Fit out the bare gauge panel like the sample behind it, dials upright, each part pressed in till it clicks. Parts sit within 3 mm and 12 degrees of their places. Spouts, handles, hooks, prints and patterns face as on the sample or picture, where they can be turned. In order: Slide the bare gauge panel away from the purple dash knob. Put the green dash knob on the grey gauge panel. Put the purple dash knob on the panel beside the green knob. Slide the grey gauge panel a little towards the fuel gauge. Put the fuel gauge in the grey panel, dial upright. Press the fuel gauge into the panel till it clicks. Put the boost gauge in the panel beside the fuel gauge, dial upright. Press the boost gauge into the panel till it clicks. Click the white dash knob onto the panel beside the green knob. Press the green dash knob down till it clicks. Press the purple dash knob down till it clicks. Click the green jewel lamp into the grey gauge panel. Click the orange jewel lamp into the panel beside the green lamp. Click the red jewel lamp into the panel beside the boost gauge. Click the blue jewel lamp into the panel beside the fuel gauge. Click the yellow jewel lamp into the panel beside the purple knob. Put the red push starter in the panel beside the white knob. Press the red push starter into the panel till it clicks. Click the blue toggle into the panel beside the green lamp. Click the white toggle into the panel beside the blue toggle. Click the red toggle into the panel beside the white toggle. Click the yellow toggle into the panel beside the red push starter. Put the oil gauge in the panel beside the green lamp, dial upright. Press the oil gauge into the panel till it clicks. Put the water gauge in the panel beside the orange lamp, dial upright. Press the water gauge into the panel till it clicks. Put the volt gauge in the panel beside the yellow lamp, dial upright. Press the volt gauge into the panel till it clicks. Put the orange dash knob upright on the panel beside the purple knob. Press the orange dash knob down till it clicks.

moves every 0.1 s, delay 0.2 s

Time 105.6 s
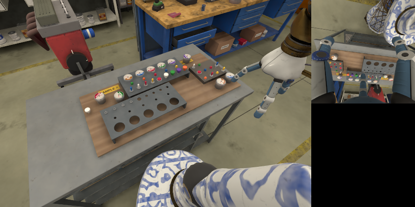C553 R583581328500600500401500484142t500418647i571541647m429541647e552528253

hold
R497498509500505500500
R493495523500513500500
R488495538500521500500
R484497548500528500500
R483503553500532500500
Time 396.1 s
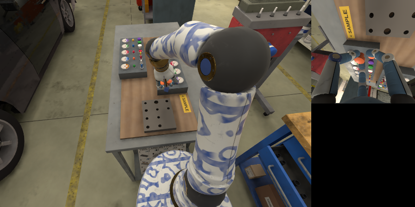C553 R518627383523593528410509542025t500483645i515508647m475511650e532531298

B493550498
B493552498
B493551499
B493551499
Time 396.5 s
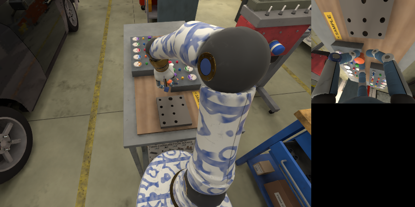C553 R518627383523593528410509542025t500483645i515508647m475511650e530531298

B493549499
B493548498
B493546498
B494544499
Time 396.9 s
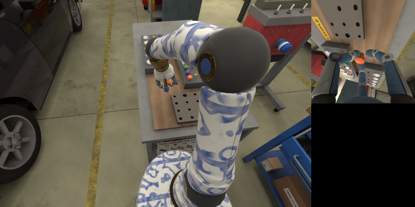C553 R518627383523593528410509542025t500483645i515508647m475511650e533531299

B495540499
B495536499
B495533499
B495530499
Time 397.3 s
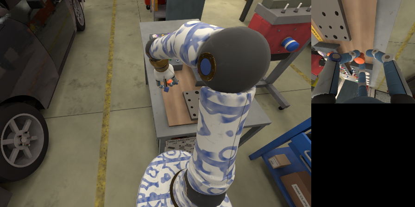C553 R518627383523593528410509542025t500483645i515508647m475511650e531531298

B496525499
B497521499
B498516500
B499511500
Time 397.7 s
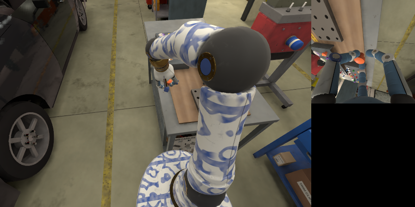C553 R518626383523593528410509542025t500483645i515508647m475511650e532531298

B499506500
B500502498
B500503494
B500507488
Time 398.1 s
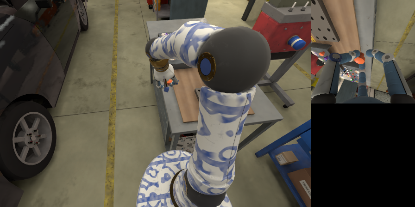C553 R518627383523593528410509542025t500483645i515508647m475511650e533531299

B500512481
B500515474
B501519467
B501523461
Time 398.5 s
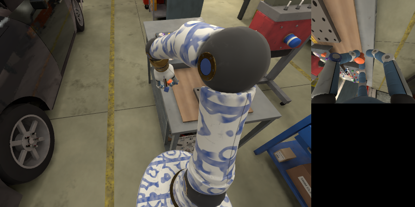C553 R518627383523593528410509542025t500483645i515508647m475511650e533531299

B501526455
B501530449
B502533444
B502536438
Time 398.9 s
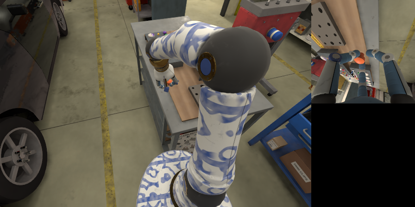C553 R518626383523593528410509542025t500483645i515508647m475511650e532531299

B502538434
B503541430
B503543426
B503544424
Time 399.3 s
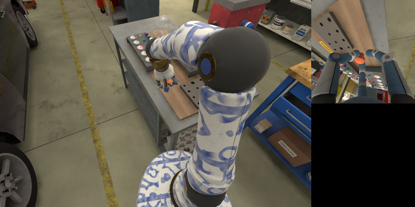C553 R518626383523593528410509542025t500483645i515508647m475511650e531531299

B503546420
B504548417
B504548417
B504549415
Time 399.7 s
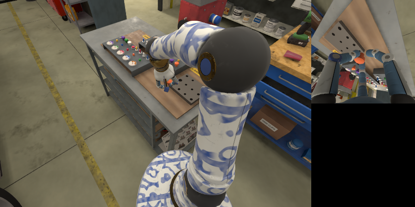C553 R518626383523593528410509542025t500483645i515508647m475511650e531531299

B504549415
B504549416
B504549416
B503548418
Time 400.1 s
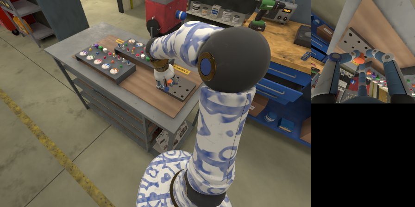C553 R518626383523593528410509542025t500483645i515508647m475511650e532531299

B503547418
B503545422
B503544425
B503542428
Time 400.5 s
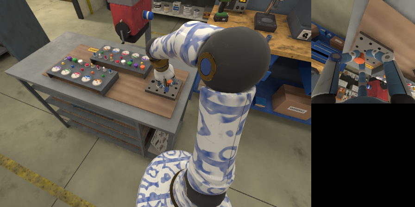C553 R518626383523593528410509542025t500483645i515508647m475511650e533531299

B503539433
B502536437
B502534440
B501531446
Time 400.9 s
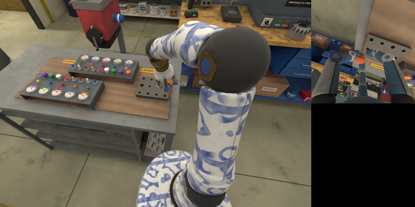C553 R518627383523593528410509542025t500483645i515508647m475511650e533531298

B501528452
B501525458
B501521464
B500517472
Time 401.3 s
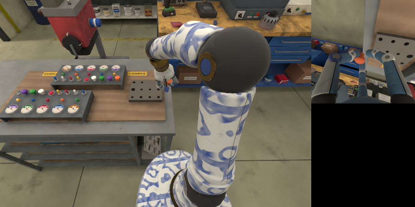C553 R518626383523593528410509542025t500483645i515508647m475511650e533531299

B500513478
B500509485
B500505491
B500502497
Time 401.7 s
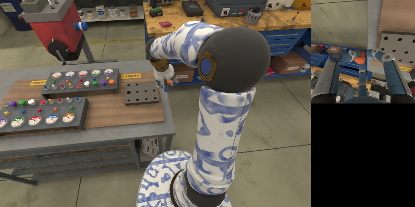C553 R518626383523593528410509542025t500483645i515508647m475511650e533531299

B501505500
B502511501
B502518500
B503525500
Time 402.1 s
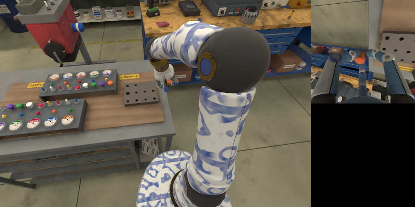C553 R518627383522593528410509542025t500483645i515508647m475511650e531531299

B503531500
B504536500
B505541500
B505545500
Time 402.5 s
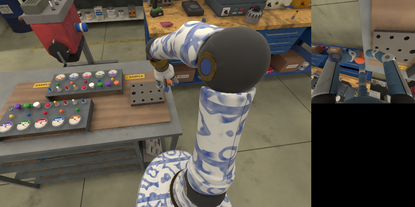C553 R518627383523593528410509542025t500483645i515508647m475511650e533531299

B505549500
B506552500
B506555500
B507558500
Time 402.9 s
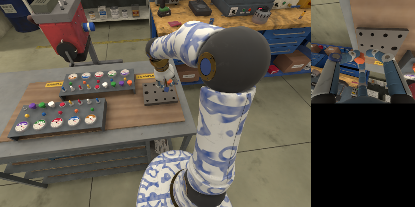C553 R518626383523593528410509542025t500483645i515508647m475511650e532531299

B507560500
B507560500
B506559500
B506558500
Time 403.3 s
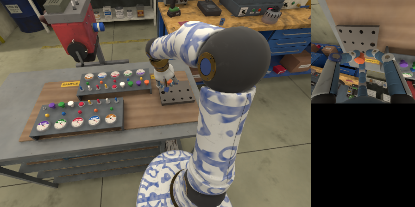C553 R518627383523593528410509542025t500483645i515508647m475511650e529531298

B506556500
B506554500
B506552500
B506547500
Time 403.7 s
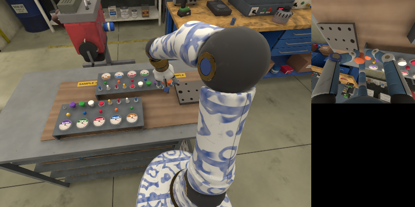C553 R518627383523593528410509542025t500483645i515508647m475511650e529531298

B505543500
B504539500
B504534500
B503528500
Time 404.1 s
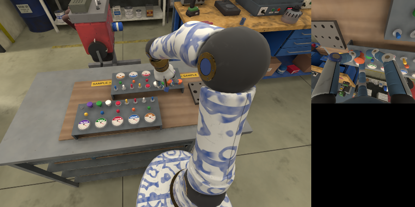C553 R518627383523593528410509542025t500483645i515508647m475511650e531531298

B502521500
B502515500
B501508500
hold
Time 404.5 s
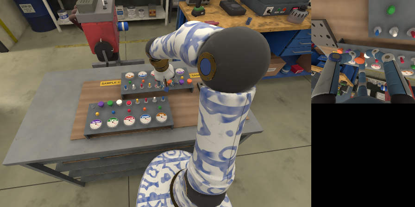C553 R518626383523593528410509542025t500483645i515508647m475511650e532531299

hold
hold
hold
hold
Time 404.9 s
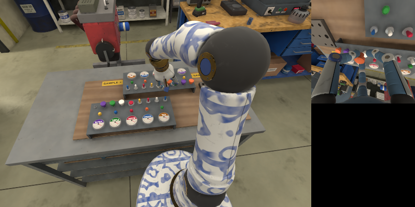C553 R518626383523593528410509542025t500483645i515508647m475511650e532531299

hold
R486497497
R470494493
R456495489
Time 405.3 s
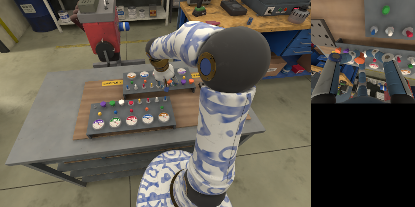C553 R515626382523593528410509542025t500483645i515508647m475511650e532531298

R449497488
R446499487
R445499487
R444499487
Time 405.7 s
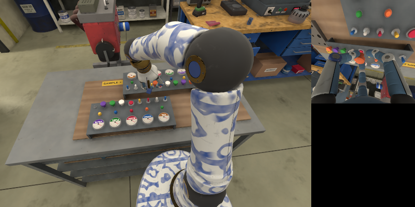C553 R492625376523593528410509542025t500483645i515508647m475511650e526532300

R445500487
R445500487
R445500487500500501500
R446500487
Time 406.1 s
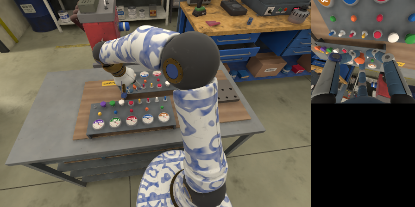C553 R471624371523593528410510542025t500483645i515508647m475511650e516537305

R445501487
R446503488
R446506488
R448512488
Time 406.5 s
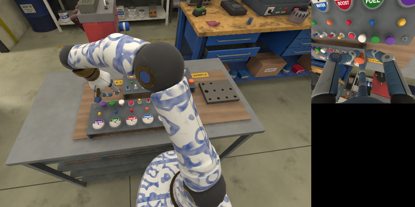C553 R444625364523593528410509542025t500483645i515508647m475511650e502545309

R451520488
R463530491
R478534495
R490525499
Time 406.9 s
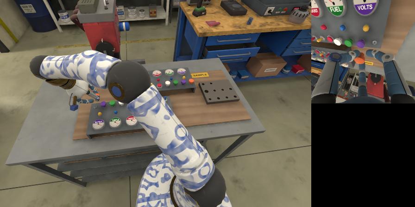C553 R427633359523593528410510542025t500483645i515508647m475511650e486558311

R497511500
R500503500
R501501500500500501500
hold
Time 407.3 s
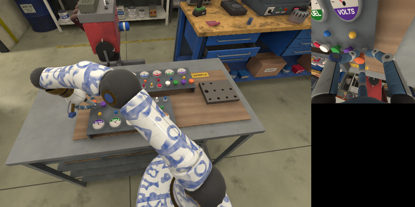C553 R424640359522593528410509542025t500483645i515508647m475511650e483561312

hold
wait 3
R501499500
hold
hold
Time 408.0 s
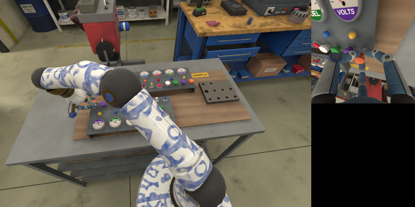C553 R424641359522593528410508542025t500483645i515508647m475511650e484561312

hold
R498501499
R496502498
R497504498
R499506499
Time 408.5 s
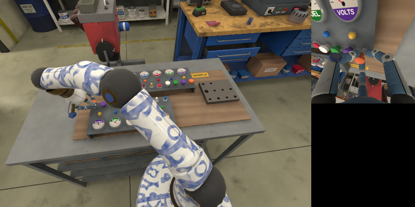C553 R423641359522593528410508542025t500483645i515508647m475511650e483561312

R500506500
R500506500
hold
hold
